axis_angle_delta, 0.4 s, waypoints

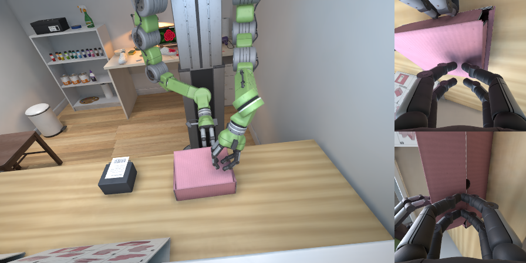R 447 -18 100, 81 1 -59, -59 -1 -81, 0, tips 18 -4 146, 18 7 147, -18 6 147, -18 -5 146. L 558 17 132, 14 -36 -92, 11 93 -35, 7, tips 18 9 144, 18 -14 146, -18 -14 146, -18 14 146. Base. Camera 1017 -51 683, -77 -1 -64, 6 99 -9

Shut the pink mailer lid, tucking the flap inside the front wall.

right position: -0.1 0.0 -0.2; rotation: 0.16 0.91 -0.38 0.1; thumb: 0.0 0.9 -0.4; index: 0.0 -1.8 -0.9; middle: 0.0 -1.9 -1.0; ring: 0.0 1.5 -0.8
left position: -0.5 -0.1 -1.0; rotation: 0.82 0.57 0.07 1.4; gripper: 1.8; thumb: 0.2 1.1 0.5; index: 0.0 0.0 0.0; middle: 0.0 0.0 0.0; ring: 0.0 0.0 0.0
base: 0.0 0.0 0.0
